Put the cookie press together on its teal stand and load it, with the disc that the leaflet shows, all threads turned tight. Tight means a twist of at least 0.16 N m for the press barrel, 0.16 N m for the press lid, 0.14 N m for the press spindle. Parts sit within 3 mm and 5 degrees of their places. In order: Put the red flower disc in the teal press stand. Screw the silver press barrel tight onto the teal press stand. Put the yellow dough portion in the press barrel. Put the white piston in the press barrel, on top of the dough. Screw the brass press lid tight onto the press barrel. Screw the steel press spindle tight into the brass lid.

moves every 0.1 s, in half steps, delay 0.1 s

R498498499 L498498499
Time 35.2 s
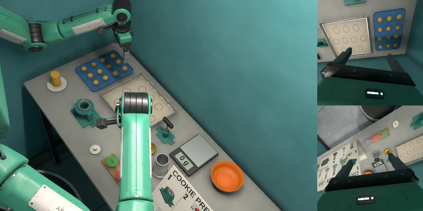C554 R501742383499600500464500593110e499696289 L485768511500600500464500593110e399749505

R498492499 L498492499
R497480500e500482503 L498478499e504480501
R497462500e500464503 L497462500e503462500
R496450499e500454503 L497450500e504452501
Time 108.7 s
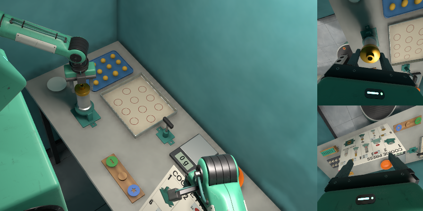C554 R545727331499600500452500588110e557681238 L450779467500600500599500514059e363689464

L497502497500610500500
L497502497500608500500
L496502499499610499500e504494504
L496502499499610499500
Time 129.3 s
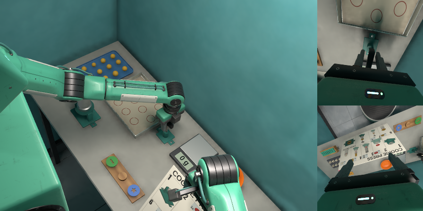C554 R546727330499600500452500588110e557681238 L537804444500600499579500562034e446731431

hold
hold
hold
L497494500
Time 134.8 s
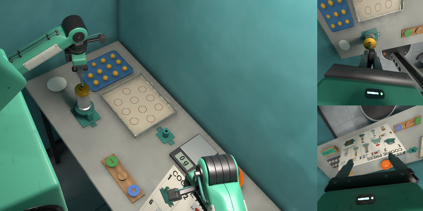C554 R545727331499600500452500588110e557681238 L450756467500600500525500403015e373736427

L497512497
hold
L499502499
hold
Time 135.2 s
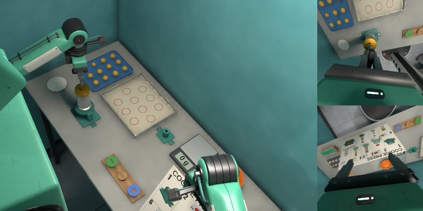C554 R545727331499600500452500588110e557681238 L450758467500600500526500403015e372736426

hold
hold
L499500499
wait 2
L499500499500544500500e479474530
L499502499500588500500
L499502499500608500500
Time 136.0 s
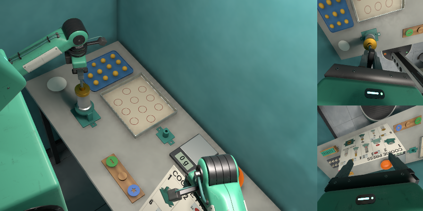C554 R545727331499600500452500588110e557681238 L450758467500600500523500403015e371734428

L499502499500608500500
L499502499500608500500e469434559
L499502499500608500500
L499502499500608500500
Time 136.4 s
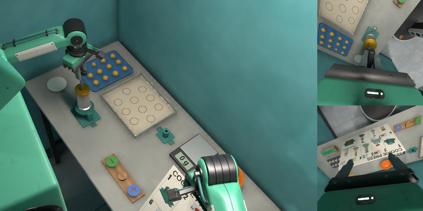C554 R545727331499600500452500588110e557681238 L450758467501600500440500420015e362722440

L499502499500608500500
L500502500501608501500
L499502501503610500500
L499502501501608499500
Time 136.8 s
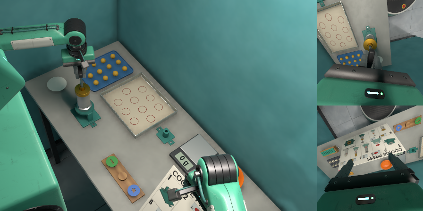C554 R545727331499600500452500588110e557681238 L450759466500600499403500477015e358708450

L500502500501608499500
L500502500501608499500
L500502500501608499500
L500500500501608499500
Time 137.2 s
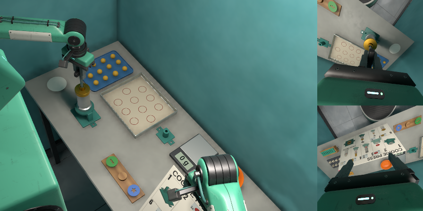C554 R545727331499600500452500588110e557681238 L450759467500600499421501561015e357695458

L500500500501608499500
L500500500501608499500
L500500500501608499500
L500500500501608499500
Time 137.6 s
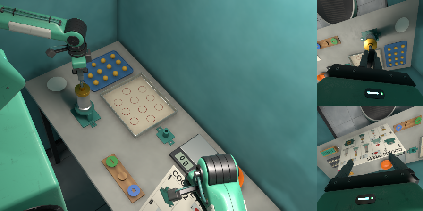C554 R545727331499600500452500588110e557681238 L450759467500600499487501599015e358684464

L501500499501608499500
L501500499501608499500
L501500499501610499500
L500500497501608499500
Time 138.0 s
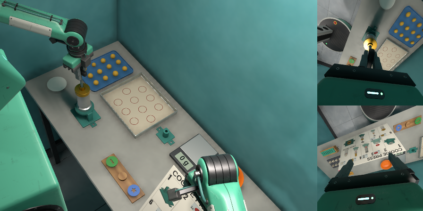C554 R545727331499600500452500588110e557681238 L450759467500600500554500584015e360678467

L500500497501608499500
L500500497500608500500
L500500497500608500500
L500500497500608497500
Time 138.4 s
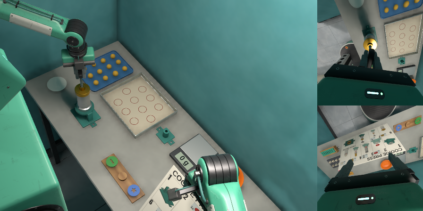C554 R545727331499600500452500588110e557681238 L450759467500600500599500511015e362674468

L500500497500608497500
L500500497500610500500
L500500497500602500500
L499500499500564497500
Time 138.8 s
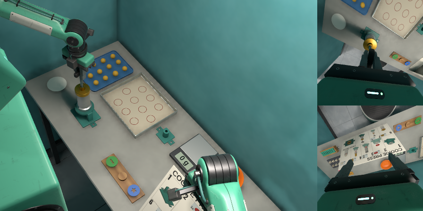C554 R545727331499600500452500588110e557681238 L450759467500600500578500437015e362672469

L499500499500526500500
hold
hold
L499500499500498500510
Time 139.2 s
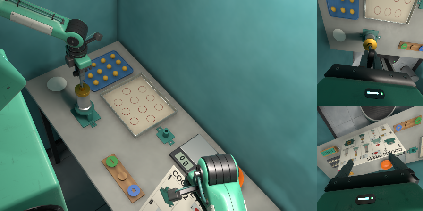C554 R545727331499600500452500588110e557681238 L450760467500600500557500418015e363671470

hold
hold
hold
L498498496500492500540
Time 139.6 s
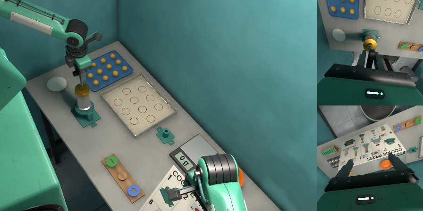C554 R545727331499600500452500588110e557681238 L450760467500600500557500418025e363672469

L500498497500452500540e496514496
L499498499500408500526
L499498499500388500500
L499498499501384501500
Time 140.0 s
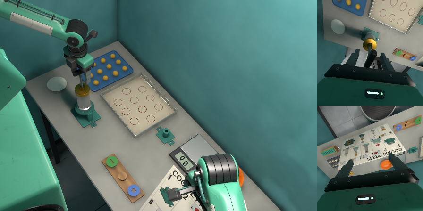C554 R545727331499600500452500588110e557681238 L450760467500600499581500442069e362673469

L497498497501382501500
L497498497500380500500e493524490
L498498496500380500500
L498498496500380500500
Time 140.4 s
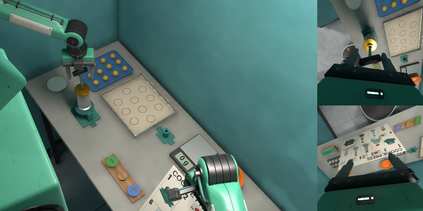C554 R545727331499600500452500588110e557681238 L450760467500600500597500524071e361675468

L499496499501382501500
L499498499500382503500
L499498499500382500500
L498498496500380500500
